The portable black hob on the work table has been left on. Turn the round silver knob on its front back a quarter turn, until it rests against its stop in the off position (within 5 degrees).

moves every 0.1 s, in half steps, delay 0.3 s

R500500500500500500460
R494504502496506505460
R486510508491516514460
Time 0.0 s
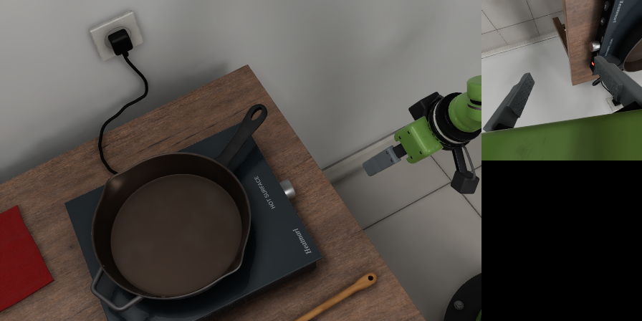C559 R535717378467591527417485447104

R473520515482532526500
R463528520470544537460
R461528519465546536462
R472522513467536527500
R479514508475526516500
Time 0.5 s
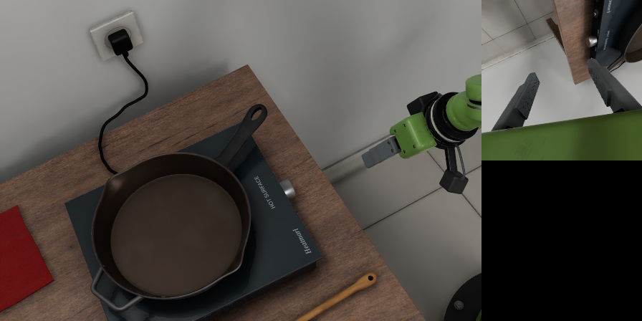C559 R532718379462589525414475456082

R483514507478522514500
R483512507478520514500
R485512506478520514500
R482510509478520514500
R476518511466528515500
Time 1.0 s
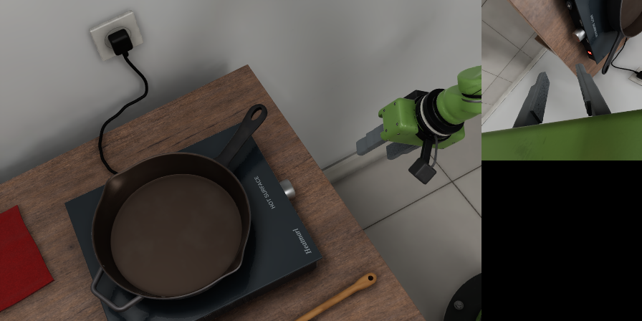C559 R525724382449585516414450493044

R467526512449538518500
R462530516434546519500
R462530516428546514500
R465528513427542509500
R466528511426540505500
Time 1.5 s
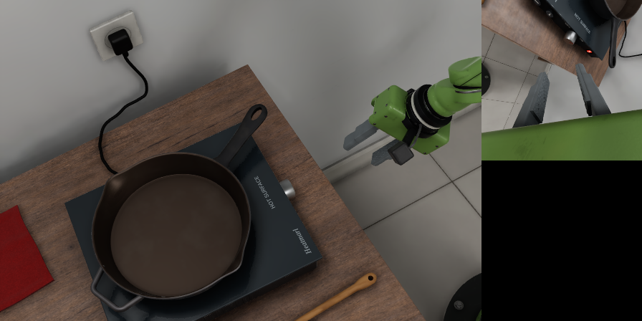C559 R520727384442581506421443523044

R464528512421538501500
R461530514415536496500
R459532515409534488500
R458534514404530481500
R460534513407522475500
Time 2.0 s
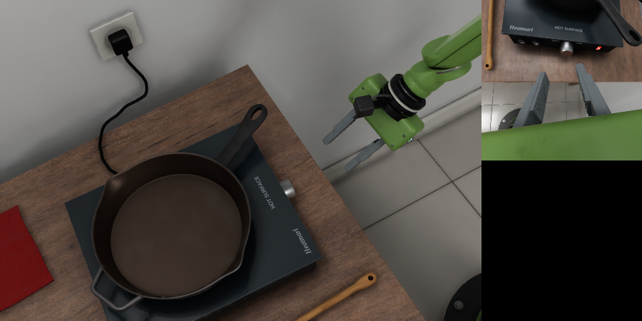C559 R511735387435572477444474579044

R461534514412512468500
R466530515428502466500
R472530516442496466500
R478524511461494471500
R484520509475492476500
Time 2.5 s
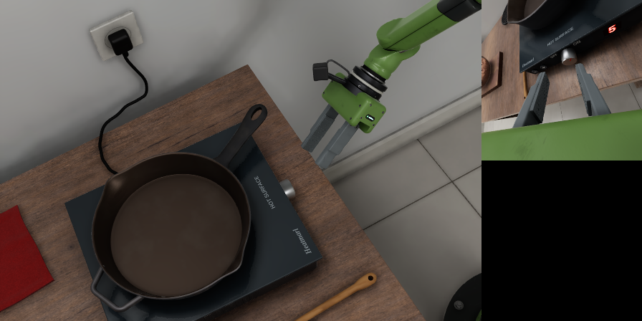C559 R502742390439557445461539583044

R489512506488494484500
hold
hold
hold
R491510484
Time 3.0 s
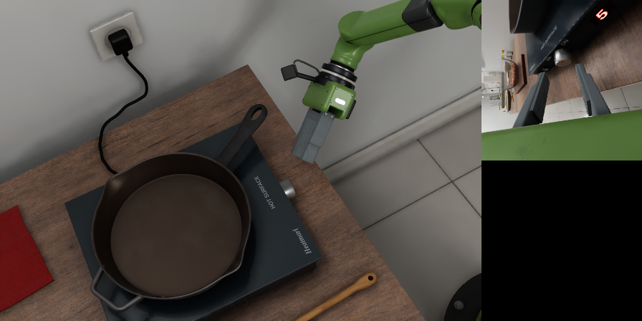C559 R497748393455549425470571564044

R483522470
R478532457
R476530458498500501500
R480524463
R483520473
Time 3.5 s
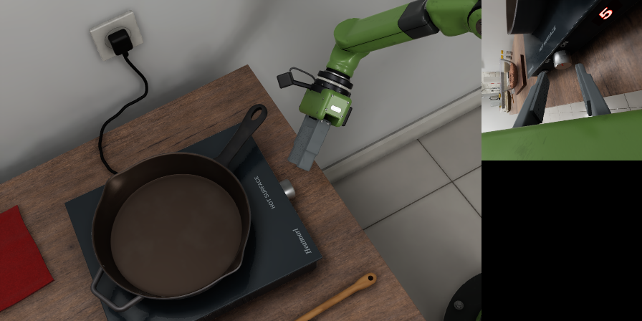C559 R496750391455549425470571564044

R489512481
R490508487
hold
R498502497
hold
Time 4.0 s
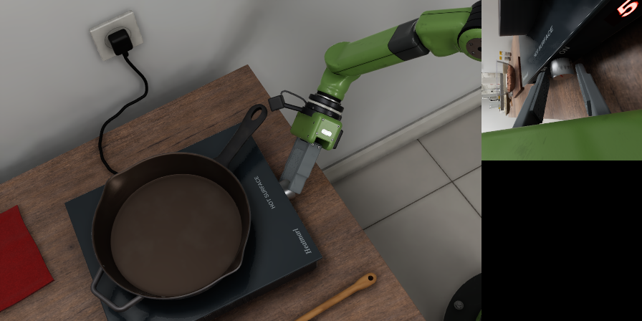C559 R491756382455549425470571564044

hold
R500500500500500500485
hold
hold
hold
hold
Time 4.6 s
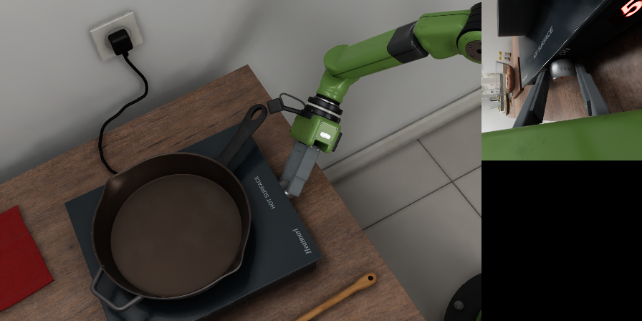C559 R491756382455549425470571564044

hold
R502498499506500501494
R503500500515500507500
R503500500527500513500
R501500502535498517500
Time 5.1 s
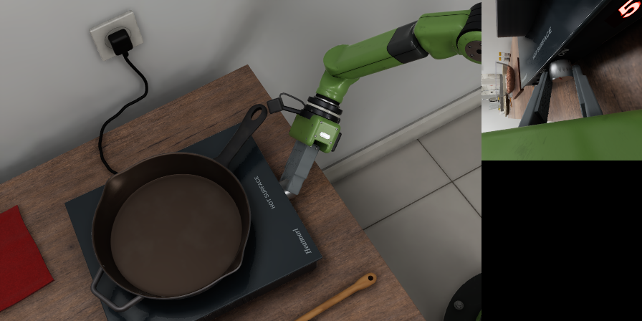C559 R491756382455549425470571564034

R501500502540498517500
R501500502540498517500
R501500502540500517500
R501500502540500517500
R501498502540500517500
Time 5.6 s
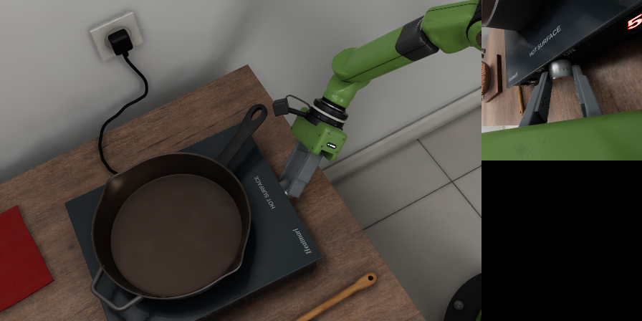C559 R490757382449559437464552577034

R501498502540500517500
R501498502540500517500
R501498502540500517500
R501498502540500517500
R501498502540498517500
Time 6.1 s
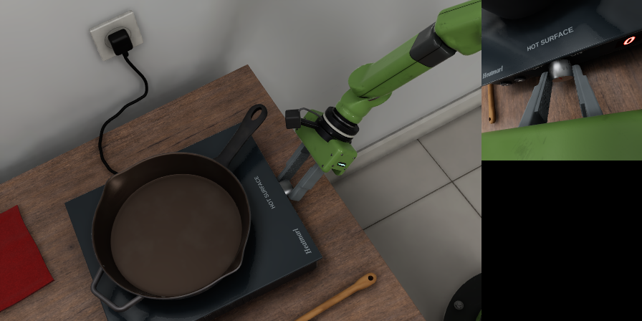C559 R490757383438568461459514590034

R503498500539498516500
R503498500540498517500
R502498499540498517500
R502498499540498517500
R502498499539498516500
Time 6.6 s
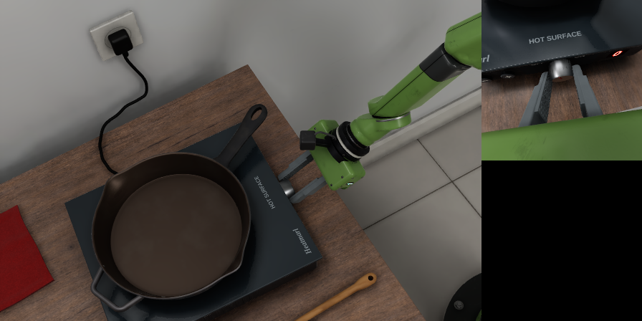C559 R490757384429568482459481589034

R503496498540498517500
R503496498537498517500
R503498498535498517500
R503498498528498511500
R503498498523498511500
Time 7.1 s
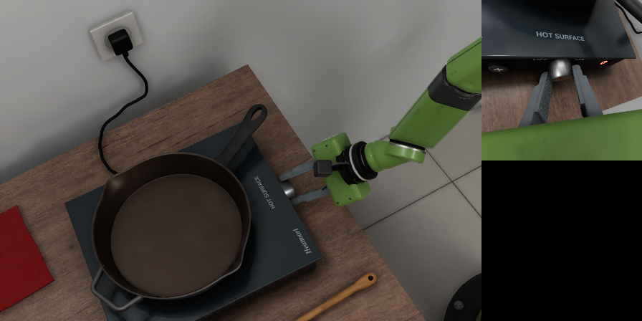C559 R489757385419559503465448578034

R503498498515500507500
hold
hold
R503500498503498500500
hold
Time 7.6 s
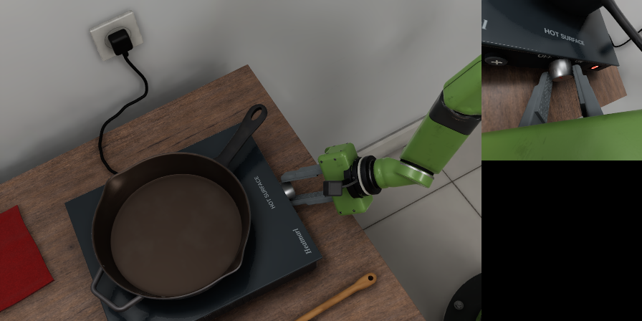C559 R489756385414548515471429564034

hold
R500500500500500500500
hold
hold
hold
R500500500500500500510
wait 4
R515492497
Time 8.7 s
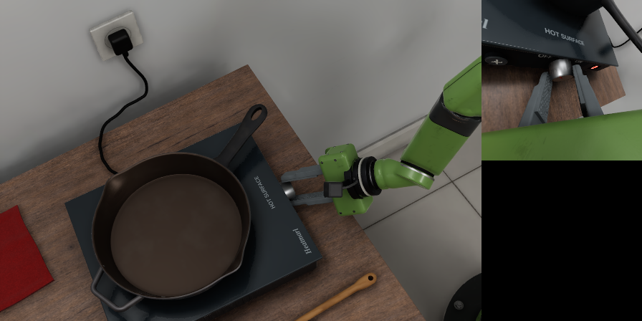C559 R489756385413548515472428563038

R534482492
R562464486498500497500
R581448482492500496500
R587434480481500491500
R585428480470500487500
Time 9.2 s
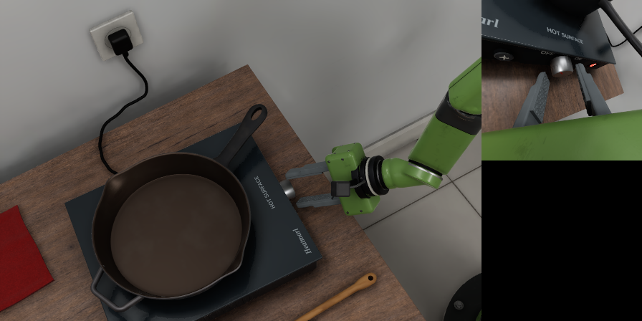C559 R493754384413548515472428563044

R566436486469500485500
R549450489473500487500
R527472493484500492500
hold
hold
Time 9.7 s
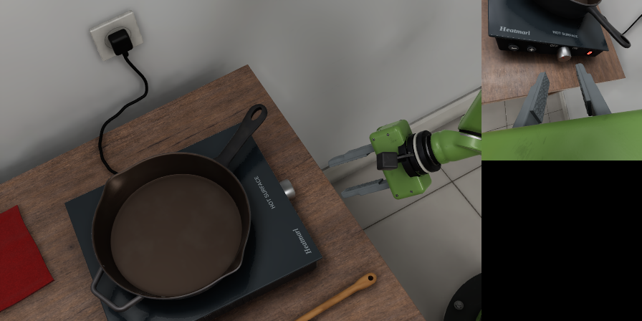C559 R512739380418557506466443575044

hold
hold
hold
hold
hold
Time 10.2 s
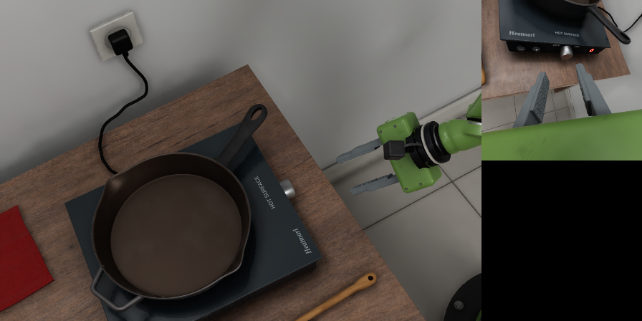C559 R514737379419559503465447577044

hold
hold
hold
hold
hold
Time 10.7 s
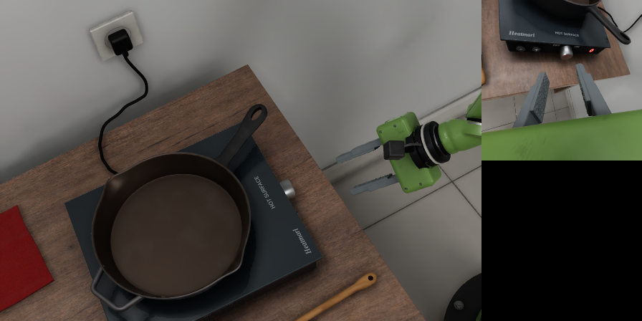C559 R514737379419559503465447577044

done
